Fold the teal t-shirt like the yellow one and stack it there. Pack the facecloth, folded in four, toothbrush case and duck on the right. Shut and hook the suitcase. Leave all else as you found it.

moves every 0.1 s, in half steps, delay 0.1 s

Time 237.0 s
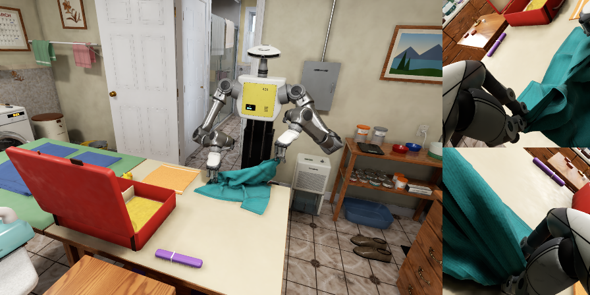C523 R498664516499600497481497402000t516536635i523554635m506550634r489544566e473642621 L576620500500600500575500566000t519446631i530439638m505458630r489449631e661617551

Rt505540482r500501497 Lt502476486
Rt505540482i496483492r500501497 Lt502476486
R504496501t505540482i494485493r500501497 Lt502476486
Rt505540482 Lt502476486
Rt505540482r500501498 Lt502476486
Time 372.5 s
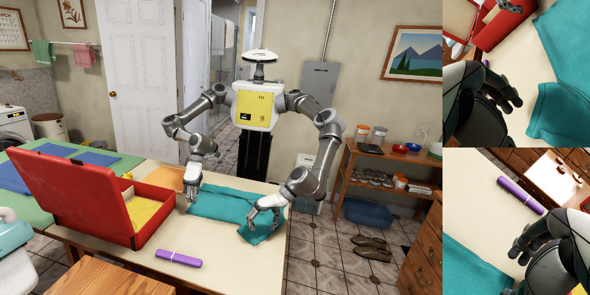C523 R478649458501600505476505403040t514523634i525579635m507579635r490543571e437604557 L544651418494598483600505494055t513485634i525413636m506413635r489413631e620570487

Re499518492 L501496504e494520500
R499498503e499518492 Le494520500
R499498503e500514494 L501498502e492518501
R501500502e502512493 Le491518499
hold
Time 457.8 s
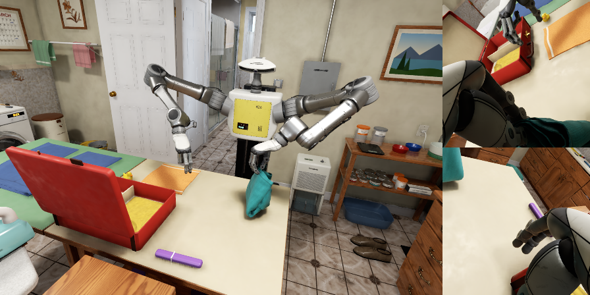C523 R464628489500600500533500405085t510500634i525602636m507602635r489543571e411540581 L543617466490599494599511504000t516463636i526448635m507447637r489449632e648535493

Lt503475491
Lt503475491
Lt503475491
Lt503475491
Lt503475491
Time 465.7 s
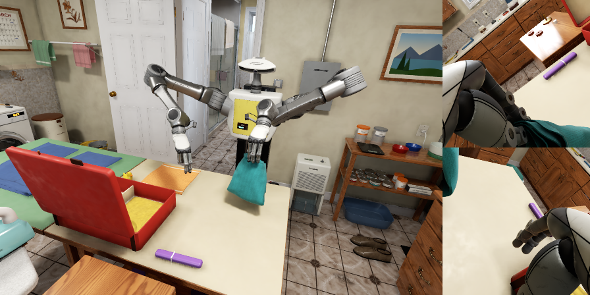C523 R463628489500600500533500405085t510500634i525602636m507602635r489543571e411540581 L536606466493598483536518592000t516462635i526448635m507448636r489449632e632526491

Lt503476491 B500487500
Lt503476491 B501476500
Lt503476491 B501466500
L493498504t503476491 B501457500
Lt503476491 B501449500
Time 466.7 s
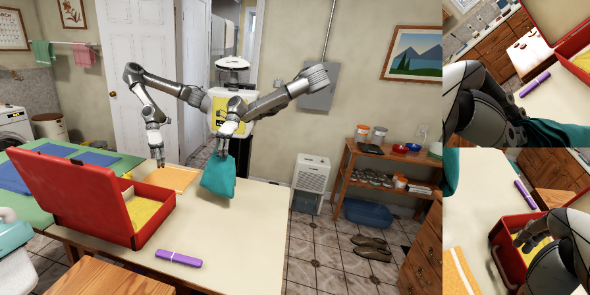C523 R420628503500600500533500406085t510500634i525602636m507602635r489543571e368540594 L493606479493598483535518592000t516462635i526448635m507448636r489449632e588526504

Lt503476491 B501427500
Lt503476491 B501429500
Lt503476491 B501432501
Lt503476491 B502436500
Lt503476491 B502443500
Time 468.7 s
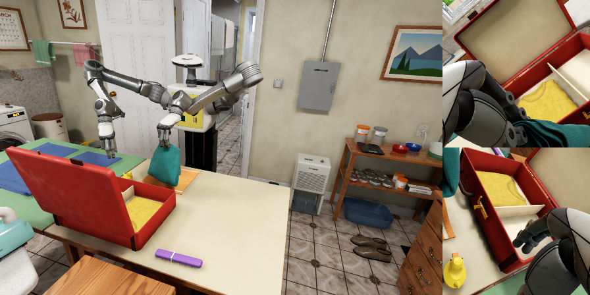C523 R366628519500600500533500406085t510500634i525602636m507602635r489543571e313540611 L438606496494598483535518592000t516462635i526448635m507448636r489449632e534526521

Lt503476491
Lt503476491
Lt503476491
Lt503476491
Lt503476491
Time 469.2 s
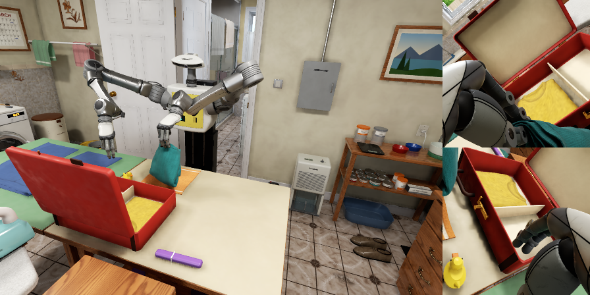C523 R366628519500600500533500406085t510500634i525602636m507602635r489543571e313540611 L438606496494598483535518592000t516462635i526448635m507448636r489449632e534526521

Lt503476491
Lt503476491
Lt503476491
Lt503476491
Lt503476491
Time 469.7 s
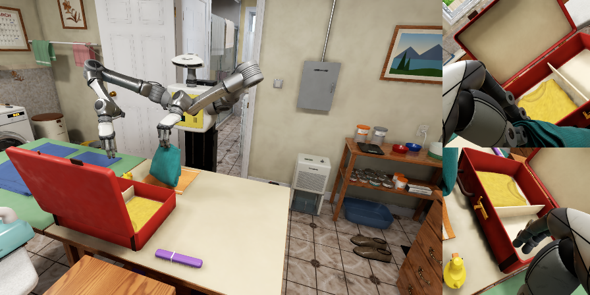C523 R366628519500600500533500406085t510500634i525602636m507602635r489543571e313540611 L438606496494598483535518592000t516462635i526448635m507448636r489449632e534526521

Lt503476491
Lt503476491
Lt503476491
Lt503476491
Lt503476491
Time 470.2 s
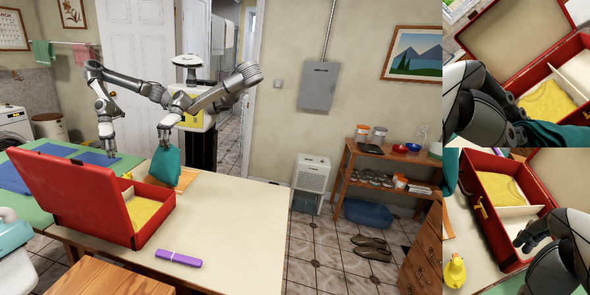C523 R366628519500600500533500406085t510500634i525602636m507602635r489543571e313540611 L438606496494598483535518592000t516462635i526448635m507448636r489449632e534526521

Lt503476491
Lt503476491
Lt503476491
Lt503476491
Lt503476491
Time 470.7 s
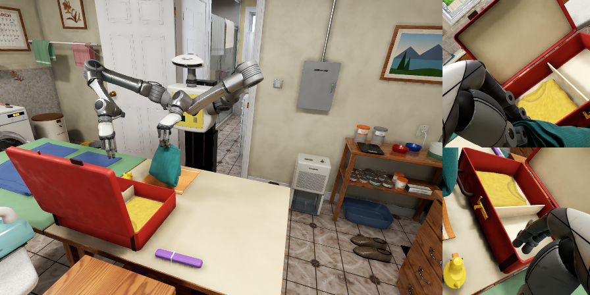C523 R366628519500600500533500406085t510500634i525602636m507602635r489543571e313540611 L438606496494598483535518592000t516462635i526448635m507448636r489449632e534526521

Lt503476491
Lt503476491
Lt503476491
Lt503476491
Lt503476491
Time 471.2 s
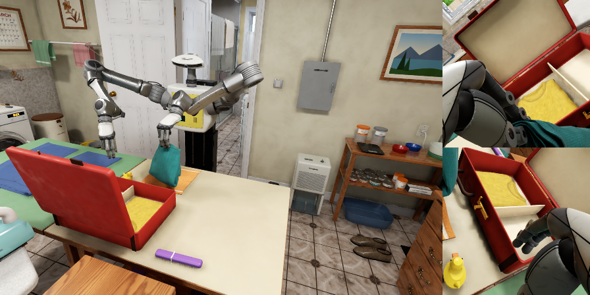C523 R366628519500600500533500406085t510500634i525602636m507602635r489543571e313540611 L438606496494598483535518592000t516462635i526448635m507448636r489449632e534526521

L499498496t503476491
L495498487t503476491
L492498477t503476491
L490498472t503476491
L487498468t503476491
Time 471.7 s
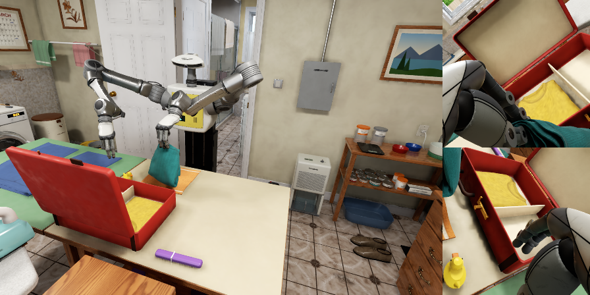C523 R366628519500600500533500406085t510500634i525602636m507602635r489543571e313540611 L436606492494598484535517592000t516462635i526448635m507448636r489449632e533527520

L487498467t503476491
L485498463t503476491
L485498461t503476491e478504493
L484498459500498500500t503476491
L483498457t503476491
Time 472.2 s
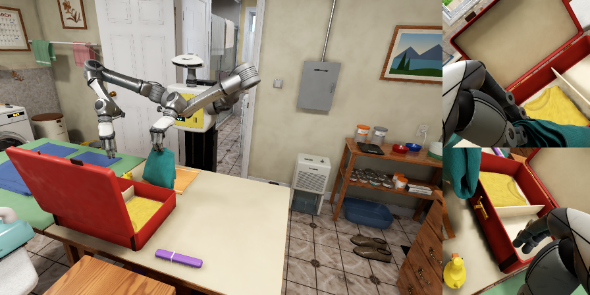C523 R366628519500600500533500406085t510500634i525602636m507602635r489543571e313540611 L433606482494598484535517592000t516462635i526448635m507448636r489449632e529528519

L483500455t503476491
L484500453t503476491
L485500450t503476491e473510490
L483502449502498499500t503476491
L482506447504498499500t503476491
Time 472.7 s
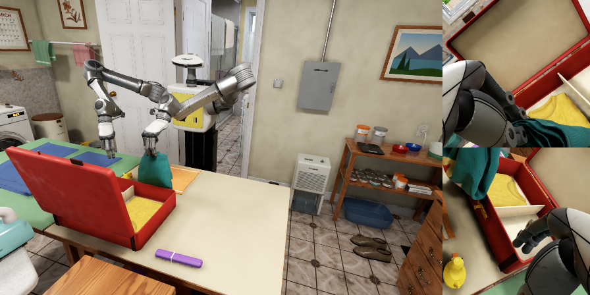C523 R366628519500600500533500406085t510500634i525602636m507602635r489543571e313540611 L427607468495599485534516593000t516462635i526448635m507448636r489449632e523530516

L482512447504498499500t503476491
L484518446504498499500t503476491
L483522449504498499500t503476491
L483524451506500498500t503476491e458524487
L486526454506500498500t503476491e458524487
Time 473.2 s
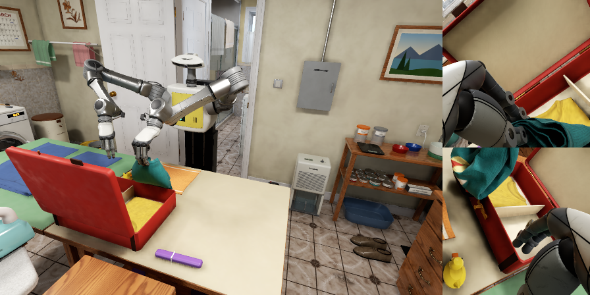C523 R365628519500600500533500406085t510500634i525602636m507602635r489543571e313540611 L423611456497599489533511594000t516462635i526448635m507448636r489449632e514535513

L486528458504500499500t503476491e459528486
L486534460504500499500t503476491e461534486
L489538461506500498500t503476491e461538486
L490538465506498500500t503476491e462536488
L492536469504498499500t503476491
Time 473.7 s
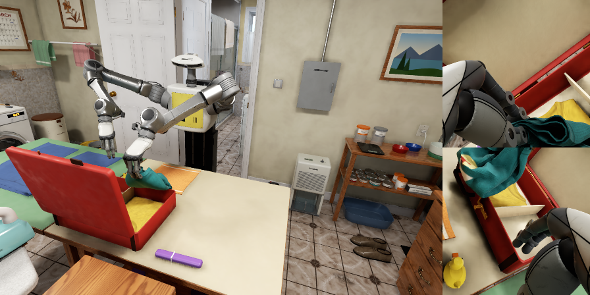C523 R365628519500600500533500406085t510500634i525602636m507602635r489543571e313540611 L419620445499600496534504594000t516463635i526448635m507448636r489449632e504542510

L492534471502500499500t503476491
L493532473t503476491
L494530475502500499500t503476491
L494528477t503476491
L493526479t503476491
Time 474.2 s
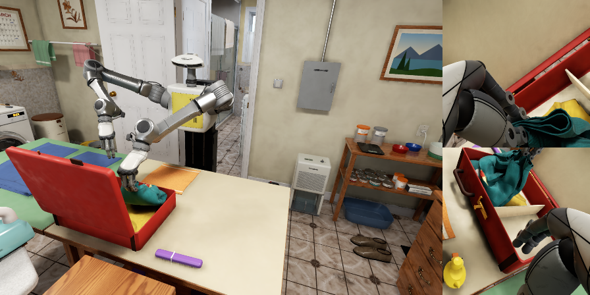C523 R365628519500600500533500406085t510500634i525602636m507602635r489543571e313540611 L417629438500600499533501594000t516463635i526448635m507448636r489449632e498550508

L496524482500500500500t503476491
L497522486t503476491
L499514490t503476491
L501506496500500500500t503476491
Lt503476491
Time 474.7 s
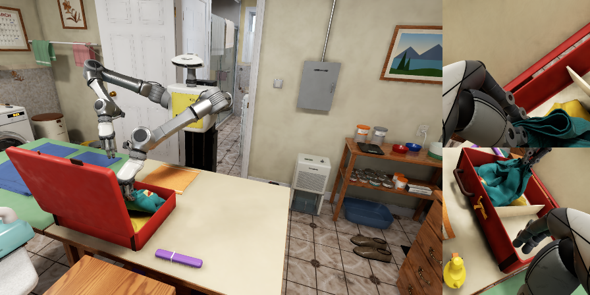C523 R365628519500600500533500406085t510500634i525602636m507602635r489543571e313540611 L415635433500600500533500594000t516463635i526448635m507448636r489449632e494556507

Lt503476491
Lt503476491
Lt503476491
Lt503476491
L503500501t503476491
L501506496t503476491
L497512491t503476491
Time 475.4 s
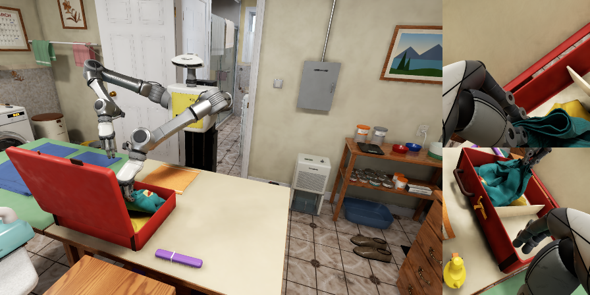C523 R365628519500600500533500406085t510500634i525602636m507602635r489543571e313540611 L415636433500600500534500594000t516463635i526448635m507448636r489449632e494556507

L495520487502500499500t503476491
L497524484t503476491
L497530484t503476491
L497530484500500500500t503476491e469538502
L498534488t503476491e469538502
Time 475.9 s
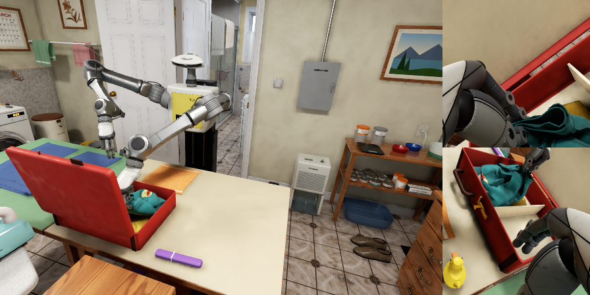C523 R365628519500600500533500406085t510500634i525602636m507602635r489543571e313540611 L413642429501600501534498594000t516463635i526448635m507448636r489449632e488564507

L498534488502500499500t503476491e468542505
L499534492t503476491
L500532494t503476491
L501526496500498500500t503476491
L502520499t503476491
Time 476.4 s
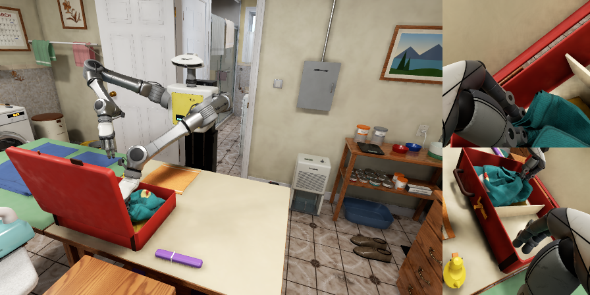C523 R365628519500600500533500406085t510500634i525602636m507602635r489543571e313540611 L412651426501600503533497594000t516463635i526448635m507448636r489449632e483572507

L503510501t503476491
Lt503476491
Lt503476491
Lt503476491
Lt503476491
Lt503476491
Lt503476491
L506496504t503476491
Lt503476491
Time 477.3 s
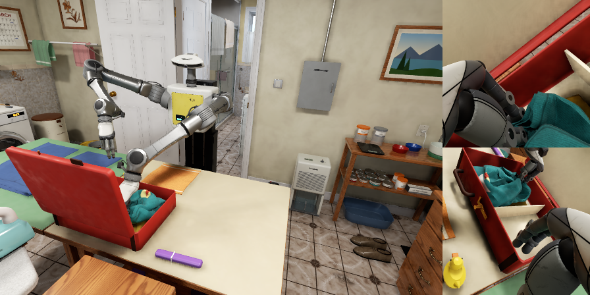C523 R365628519500600500533500406085t510500634i525602636m507602635r489543571e313540611 L412653426501600503533497594000t516463635i526448635m507448636r489449632e483573507

Lt503476491
L501498504t503476491
Lt503476491
Lt503476491
Lt503476491
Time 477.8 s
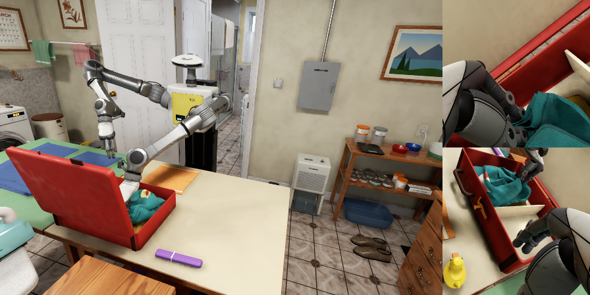C523 R365628519500600500533500406085t510500634i525602636m507602635r489543571e313540611 L412653426502600503533497594000t516463635i526448635m507448636r489449632e483573507

Lt502481494i497506498m500502498r500496500
L506500504t500497497i499491501m500488500r500486501
Lt498512499i500477501m500478500r500476501
L504500505t497517499i501475500m500476500r500473501
Lt497517500i499480499m500484499r500484499
Lt499508500i499491499m500492499
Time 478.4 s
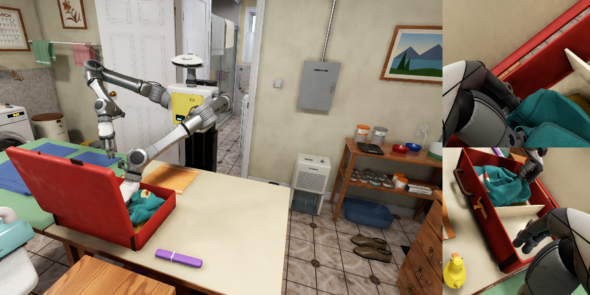C523 R365628519500600500533500406085t510500634i525602636m507602635r489543571e313540611 L412653426501600503533497594031t515474634i526426636m507426636r489423633e483573507

hold
hold
hold
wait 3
L503492503
L503484503
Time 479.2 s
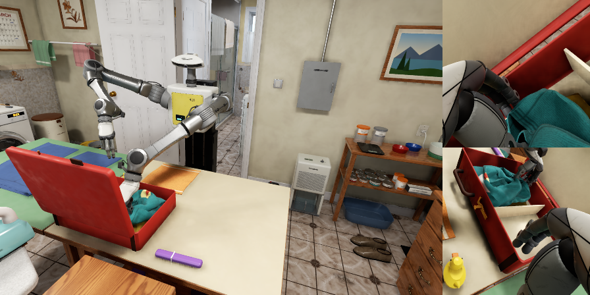C523 R365628519500600500533500406085t510500634i525602636m507602635r489543571e313540611 L412653426502600503533497594041t514478634i525420635m507421635r489420632e483573507

L503476503496500501500
L503470503
L504466505495500504500
L506464504495500504500
L506464506494500502500e508478499
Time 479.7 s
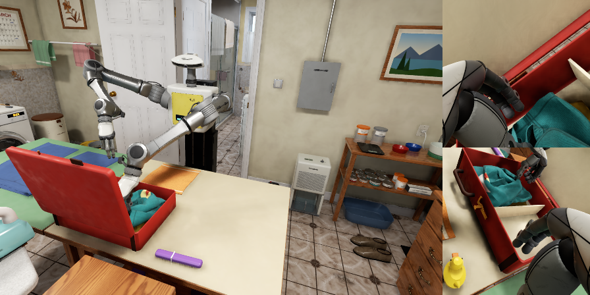C523 R365628519500600500533500406085t510500634i525602636m507602635r489543571e313540611 L413645426500600499533501594041t514478634i525420635m507421635r489420632e487567507

L505464509494500502500e506476500
L506466513494500502500e511474501
L507468515494500502500
L509472514
L506476513497502503500
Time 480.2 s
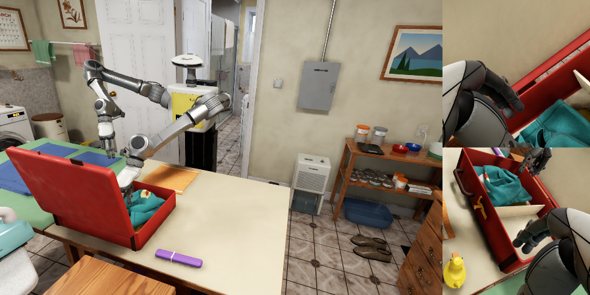C523 R365628519500600500533500406085t510500634i525602636m507602635r489543571e313540611 L413638428499600494533506594041t514478634i525420635m507421635r489420632e491559507

L505484509
hold
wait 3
Li500500501
Lt499504501i499494502m499507497r500503499
Lt497515502i496482502m498519484r499519490
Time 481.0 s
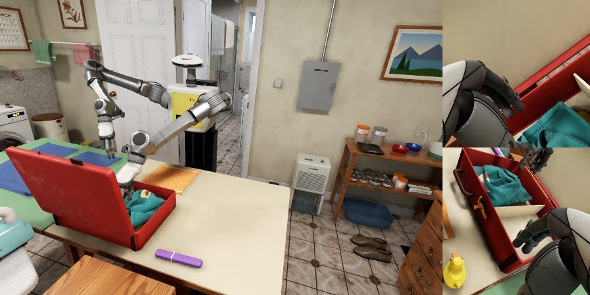C523 R365628519500600500533500406085t510500634i525602636m507602635r489543571e313540611 L413636429498600494534507594042t514478634i525420636m507421635r489420632e493558507

Lt496525500i495473500m499530463r499533471
Lt496526498i494475497m501525456r500532451
Lt497518497i495485497m501512464r500517452
Lm501503485r501504471
Lm500500494
